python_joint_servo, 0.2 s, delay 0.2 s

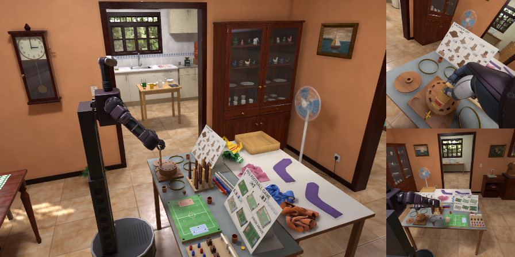R joints 44 36 -96 118 4 -62 95, 364 9 236, -6 28 -96, 98 20 0, 3, tips 15 34 104, 18 52 104, 4 49 102, -9 34 56, -18 33 50. Torso joints 927. Base. Camera 46 -1751 1127, 30 88 -38, 95 -33 -2
arm.servo_j([0.776, 0.635, -1.671, 2.066, 0.077, -1.077, 1.655])
arm.gripper.move(0.003)
arm.move_thumb(0.015, 0.034, 0.104)
arm.move_index(0.018, 0.052, 0.104)
arm.move_middle(0.004, 0.049, 0.102)
arm.move_ring(-0.009, 0.034, 0.056)
arm.move_little(-0.018, 0.033, 0.050)
torso.move(0.927)
base.move(0.000, 0.000, 0.000)

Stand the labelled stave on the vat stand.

arm.servo_j([0.772, 0.636, -1.672, 2.063, 0.072, -1.074, 1.656])
arm.gripper.move(0.000)
arm.move_thumb(0.015, 0.048, 0.098)
arm.move_index(0.018, 0.045, 0.102)
arm.move_middle(0.003, 0.043, 0.100)
arm.move_little(-0.018, 0.033, 0.051)
